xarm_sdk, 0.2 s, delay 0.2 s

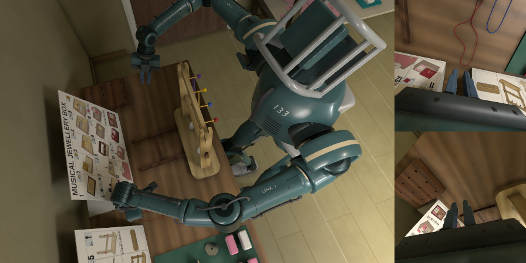R 459 -380 146, 24 19 -95, -93 32 -17, 14. L 614 117 96, 0 0 -100, 1 100 0, 14. Base. Camera 455 363 1097, -12 -42 -90, -95 31 -2
right.set_servo_cartesian([459.5, -380.2, 145.7, -169.9, 14.7, -106.3])
right.set_gripper_position(108)
left.set_servo_cartesian([613.6, 116.5, 96.1, 179.9, -0.1, 179.7])
left.set_gripper_position(108)
base.move(0.0, 0.0, 0.0)

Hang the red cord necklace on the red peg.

right.set_servo_cartesian([459.5, -380.3, 145.9, -169.9, 14.8, -106.3])
left.set_servo_cartesian([615.6, 117.5, 82.8, 179.9, 0.1, 180.4])
